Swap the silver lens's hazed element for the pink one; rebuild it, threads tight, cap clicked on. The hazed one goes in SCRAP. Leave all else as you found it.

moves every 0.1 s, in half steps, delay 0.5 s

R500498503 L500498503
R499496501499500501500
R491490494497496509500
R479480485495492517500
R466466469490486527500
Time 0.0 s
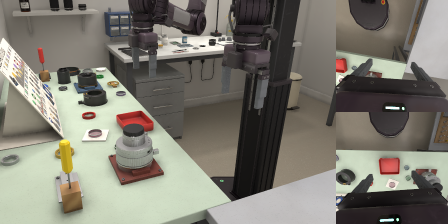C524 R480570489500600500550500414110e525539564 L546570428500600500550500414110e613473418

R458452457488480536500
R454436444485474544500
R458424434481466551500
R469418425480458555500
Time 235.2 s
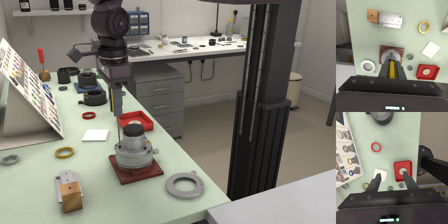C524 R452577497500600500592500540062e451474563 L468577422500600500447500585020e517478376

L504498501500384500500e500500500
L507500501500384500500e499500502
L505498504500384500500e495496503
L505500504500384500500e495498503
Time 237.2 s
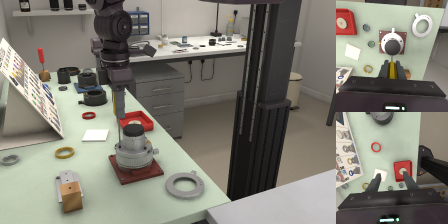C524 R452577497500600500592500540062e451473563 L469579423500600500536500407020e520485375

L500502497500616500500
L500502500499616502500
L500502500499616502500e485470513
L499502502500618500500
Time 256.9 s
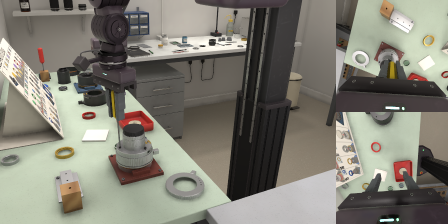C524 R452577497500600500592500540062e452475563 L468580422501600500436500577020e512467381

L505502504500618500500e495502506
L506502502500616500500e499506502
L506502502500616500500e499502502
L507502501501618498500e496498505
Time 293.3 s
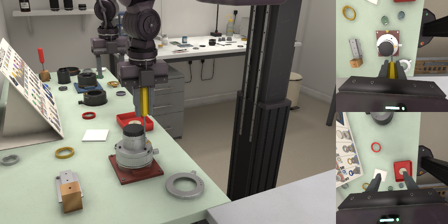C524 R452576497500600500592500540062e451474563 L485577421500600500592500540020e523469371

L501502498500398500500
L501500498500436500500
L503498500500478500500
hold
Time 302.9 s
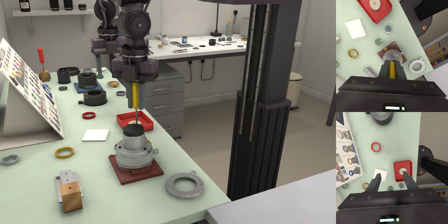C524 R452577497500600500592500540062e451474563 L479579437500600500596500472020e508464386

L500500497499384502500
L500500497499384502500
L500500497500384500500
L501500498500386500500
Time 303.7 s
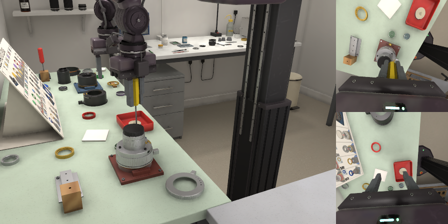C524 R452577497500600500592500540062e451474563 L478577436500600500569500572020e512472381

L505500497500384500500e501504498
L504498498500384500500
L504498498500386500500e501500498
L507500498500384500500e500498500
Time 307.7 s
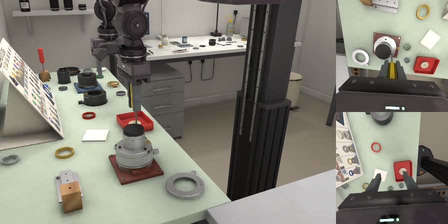C524 R452576497500600500592500540062e451474563 L478579436500600500465500594019e508465385

L506502502500618500500e499500502
L504502501501618498500e499504502
L504502501501616498500e501508498
L506502499502608501500e501506498
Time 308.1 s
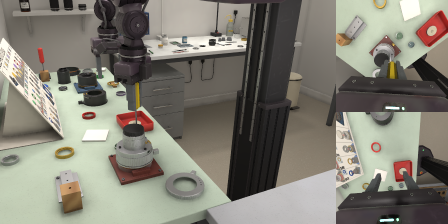C524 R452576497500600500592500540062e451473563 L478579436500600499551501586019e508464386

L506502499502566501500
L503502500502522501500
L503502500500504500500
hold
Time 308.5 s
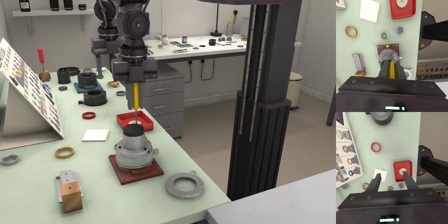C524 R452577497500600500592500540062e451474563 L478579437500600500599500514019e508464386

L503500500
L503490500500494500500
L503480500502484501500
L500482500502444501500
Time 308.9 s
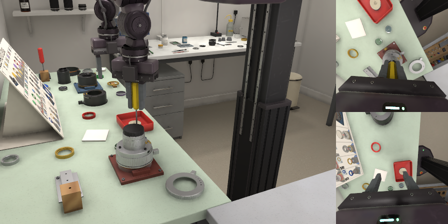C524 R452577497500600500592500540062e451474563 L479579437500600500596500473019e508464386

L500494500501404498500
L500500500501388498500
L500500497500384500500
L500498497499384502500
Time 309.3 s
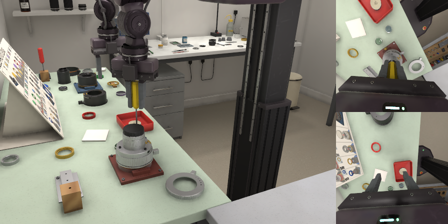C524 R452577497500600500592500540062e451474563 L479578437500600500597500475019e508464386

L500498497499386502500
L502500497500386500500
L502500497500384500500e509524492
L502500497500384500500
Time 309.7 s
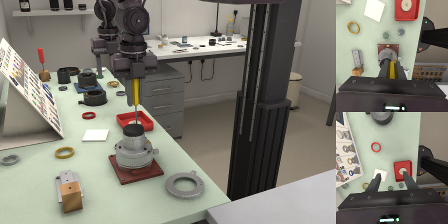C524 R452576497500600500592500540062e451474563 L478577437500600501589500545020e510468383

L501500496500384500500
L504500495500384500500
L505500497500384500500e503506500
L504500498500384500500e499498502
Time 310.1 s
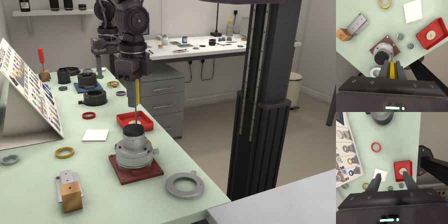C524 R452577497500600500592500540062e451474563 L478577436500600500521500598020e513475380

L504498498500384500500e499498502
L506500499500384500500e500502500
L506500499500384500500e500502500
L507500501500386500500e500502500
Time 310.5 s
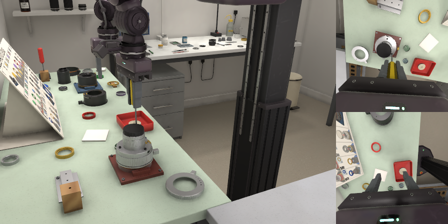C524 R452576497500600500592500540062e451474563 L478577435500600500437500578020e516481378

L507498501500386500500e501502498
L506498502500384500500e499500502
L506500502500382500500e499502502
L503500502500384500500e496496502
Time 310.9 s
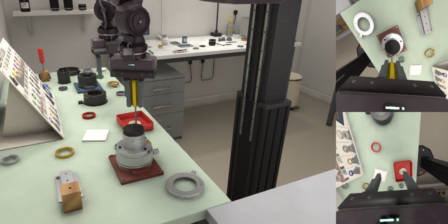C524 R452577497500600500592500540062e451474563 L478577435500600500400500499020e516481378

L503500502500384500500e499504502
L502498504500384500500
L503500502500392500500e506520499
L503500500500432500500
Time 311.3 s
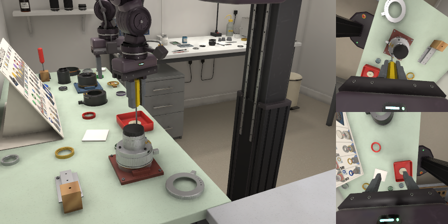C524 R452576497500600500592500540062e451473563 L479577435500600500437500422020e516481378

hold
hold
hold
L504506501
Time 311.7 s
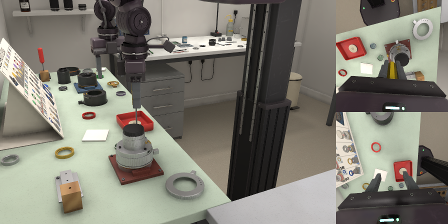C524 R452577497500600500592500540062e451474563 L479578436501600500520500402019e516483378

L504512501499508502500
L503510500499548502500
L502504497500594500500
L502502497501614498500e490474503
L501502496500616500500
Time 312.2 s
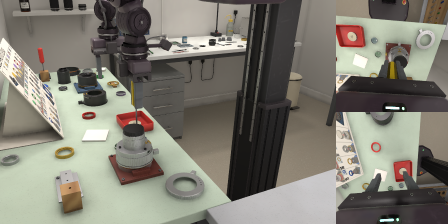C524 R452577497500600500592500540062e451474563 L479578436501600500539500408019e517484378

L500502497500616500500e487470507
L500502497500616500500
L500502497500618500500
L500502500499618502500e486472512
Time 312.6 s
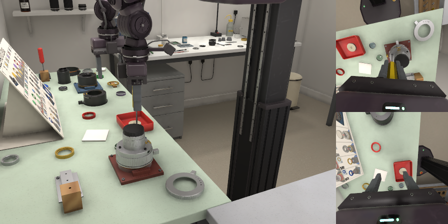C524 R452576497500600500592500540062e451474563 L479579436500600500503500400020e516483379

L500502500499616502500
L500502500500616500500e483468515
L499502502500616500500
L499502502502618501500
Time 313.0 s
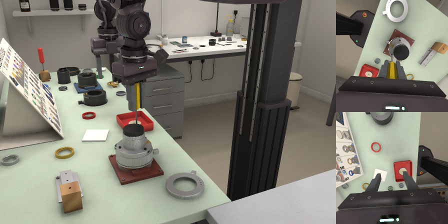C524 R452577497500600500592500540062e451474563 L479579435501600500424500435019e514476380

L500502503502618501500
L500502503502616501500e493488509
L502502504500616500500e496506505
L502502504500618500500e496506505
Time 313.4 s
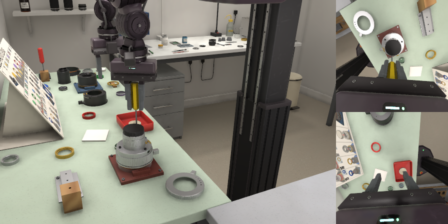C524 R452577497500600500592500540062e451474563 L478579435500600500402500519019e511470382

L502502504502618501500e498502503
L505502504502616501500e499504502
L505502504502616501500e499500502
L505502504502616501500e500504500
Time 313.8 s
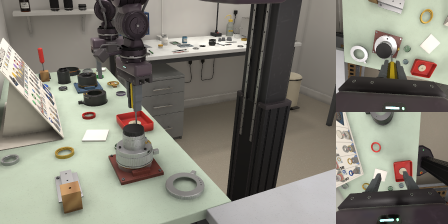C524 R452576497500600500592500540062e451473563 L478580435500600500454500589019e508465385

L506502502501616498500e498502503
L506502502501618498500e499504502
L507502501503618500500e502504497
L507502501502608501500e501502498
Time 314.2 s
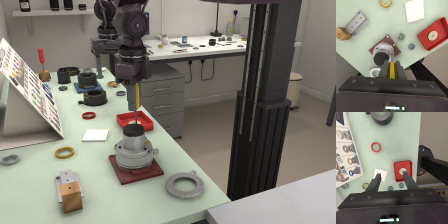C524 R452576497500600500592500540062e451474563 L478580436500600499541501591019e508465386

L504502501500566500500
L503500500501522498500
hold
hold
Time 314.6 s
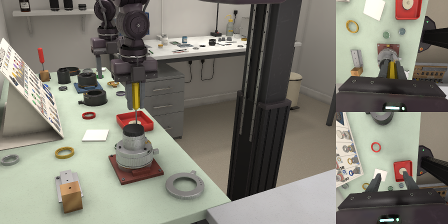C524 R452577497500600500592500540062e451474563 L478580437500600499597500525019e508464386

L504490501500496500500
L504480501500484500500
L502482501500444500500
L500494500500404500500
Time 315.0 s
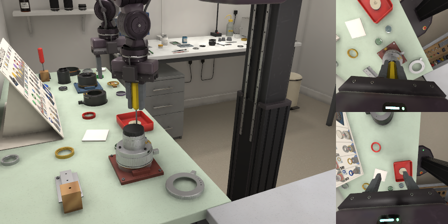C524 R452577497500600500592500540062e451474563 L479580437500600500596500473019e508464386

L498500499500388500500
L497500498499386502500
L500500497499384502500
L502500497500384500500
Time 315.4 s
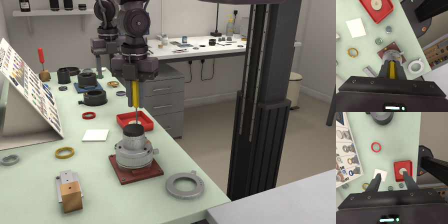C524 R452577497500600500592500540062e451474563 L479578437500600500598500478019e508463386

L501500496500384500500
L501500496499384502500e509522492
L502500497499384502500
L501498498500384500500
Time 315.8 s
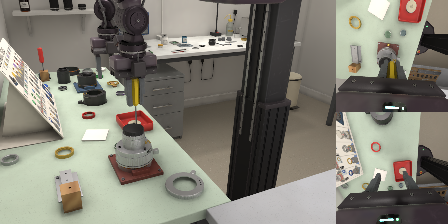C524 R452577497500600500592500540062e451474563 L478577437500600500584500555019e511470382

L502500497500384500500
L505500497500386500500e505510497
L505500497500386500500e501498498
L506498499500384500500e501500498
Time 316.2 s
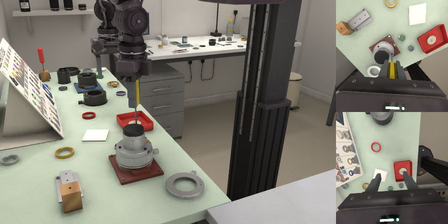C524 R452577497500600500592500540062e451474563 L478577436500600500510500600019e513476380

L506500499500384500500e500500500
L506500499500384500500
L506498499500384500500e500500500
L507500501500384500500e499500502
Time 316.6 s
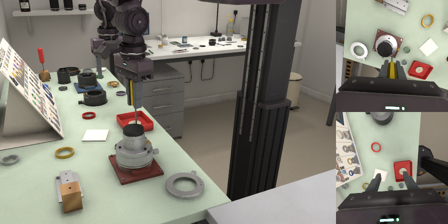C524 R452577497500600500592500540062e451474563 L478577435500600500429500570019e515481378

L506498502500384500500e496494502
L506500502500384500500e498502503
L503500502500384500500e496500505
L503500502500384500500e498502503
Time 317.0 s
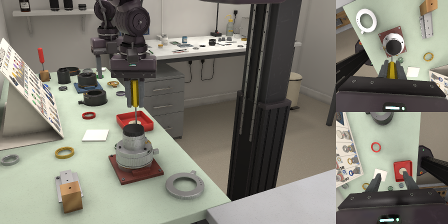C524 R452576497500600500592500540062e451474563 L478577435500600500401500489019e516482378

L503500502500384500500
L503500502500392500500e506522499
L503498500500434500500
L503498500500478500500
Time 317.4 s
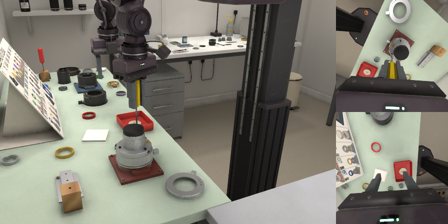C524 R452577497500600500592500540062e451474563 L479578435500600500446500416019e516481378

hold
hold
L502506501
L502512501500508503500
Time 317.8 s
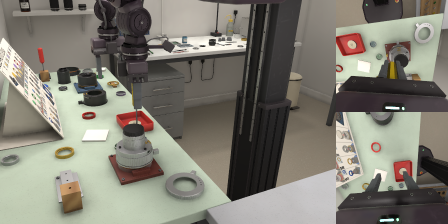C524 R452577497500600500592500540062e451474563 L479578436501600500530500405019e517484378

L504510498500548503500
L504504498500594500500e490476503
L502502497500614500500
L502502497500616500500
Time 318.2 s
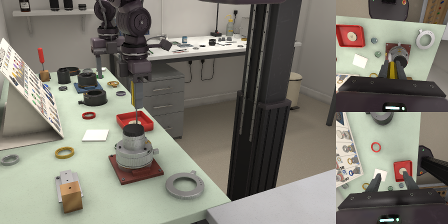C524 R452577497500600500592500540062e451474563 L479578436501600500539500408019e517484378

L500502497500616500500e488472506
L500502497500618500500
L498502499499618502500
L500502500499616502500e485468513
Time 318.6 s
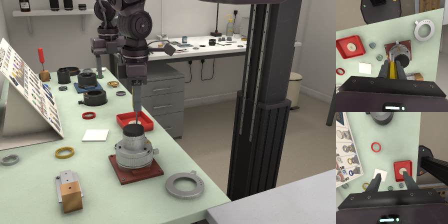C524 R452576497500600500592500540062e451474563 L479580436500600500503500400019e516482379

L500502500499616502500
L499502502500616500500
L499502502500616500500e485470516
L499502502502616501500
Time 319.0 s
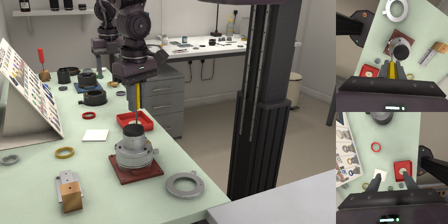C524 R452577497500600500592500540062e451474563 L479580435500600500424501436019e514476379

L500502503502618501500e491484511
L500502503500618500500e494492508
L502502504500616500500e496502505
L502502504502616501500e499502502
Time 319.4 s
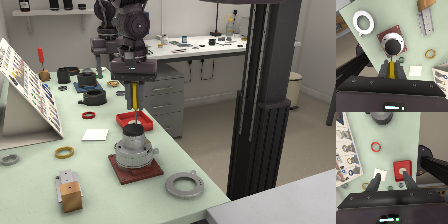C524 R452577497500600500592500540062e451474563 L478580435500600500402500519019e511470382

L502502504502616501500e499502502
L503502505502618501500e498504503
L505502504502618501500e499504502
L505502504502616501500e500508500
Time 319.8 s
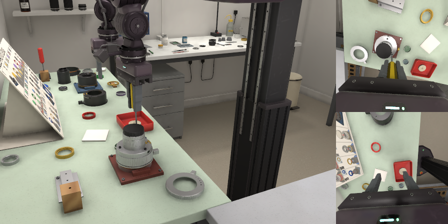C524 R452577497500600500592500540062e451473562 L478580436500600500454500589019e508465385

L505502504500616500500e500506500
L506502502501616498500e499504502
L507502501503616500500e501506498
L507502501502610501500e500498500
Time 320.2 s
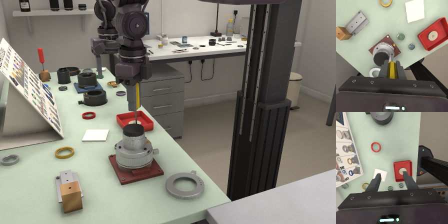C524 R452576497500600500592500540062e451474563 L478580436500600499541500591019e508464386

L504502501500568500500
L503500500501522498500
hold
hold
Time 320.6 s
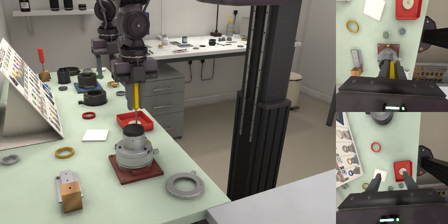C524 R452577497500600500592500540062e451474563 L478580437500600499597500525019e508465386

L504490501500496500500
L503480502500484500500
L502482501500444500500
L498492499500404500500
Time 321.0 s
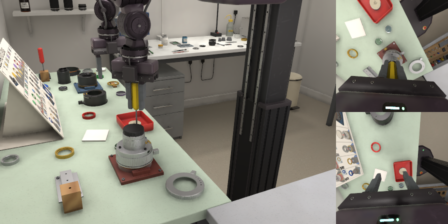C524 R452577497500600500592500540062e451474563 L479580437500600500596500473019e508463386

L498500499500388500500
L500502497499386502500
L500500497499386502500
L500498497500384500500
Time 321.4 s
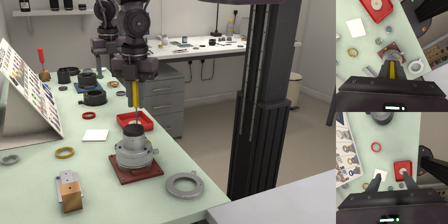C524 R452577497500600500592500540062e451474563 L479578437500600500598500478019e508463386

L500498497500384500500
L502500497499384502500e509522492
L502500497499384502500
L502500497500384500500
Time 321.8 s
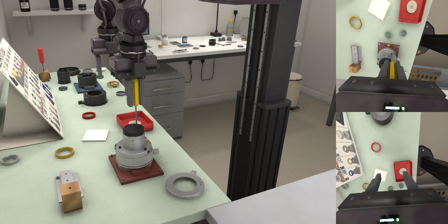C524 R452577497500600500592500540062e451474563 L478577437500600500584500555019e511469382

L504500495500384500500
L505500497500386500500e508520496
L505500497500386500500e501500498
L506500499500384500500
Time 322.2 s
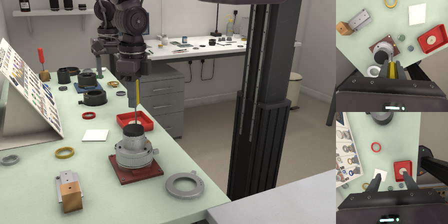C524 R452576497500600500592500540062e451474563 L478577436500600500510500600019e513476380

L504498501500384500500e500500500
L506500499500384500500e500500500
L506500499500384500500e499498502
L507500501500384500500e500500500
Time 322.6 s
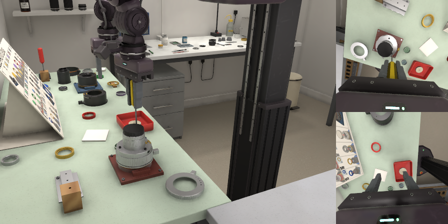C524 R452577497500600500592500540062e451474563 L478577435500600500429500570019e516481378

L506498502500384500500e496494502
L506500502500384500500e498502503
L503498502500384500500e499502502
L503500502500384500500e498502503
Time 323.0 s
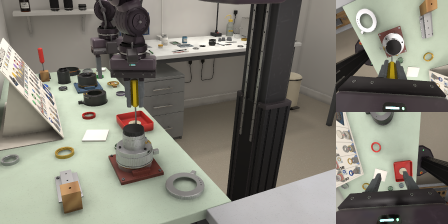C524 R452576497500600500592500540062e451474563 L478578435500600500401500489019e516481378

L503500502500384500500e500512503
L503500502500392500500
L504500501500434500500
L503498500500478500500
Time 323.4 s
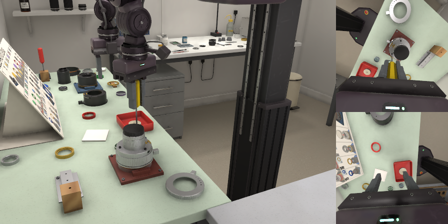C524 R452577497500600500592500540062e451474563 L479578435500600500447500415019e516481378

hold
L502498501
L502500501
L503506500
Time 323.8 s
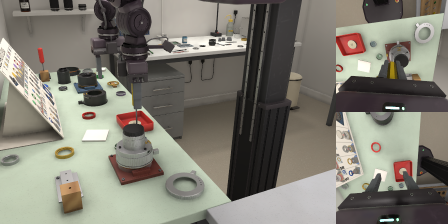C524 R452577497500600500592500540062e451474563 L479578436501600500530500405019e517484378

L503512500500508503500
L504510498500548503500e495490503
L504502498500594500500e489476504
L502502497500614500500
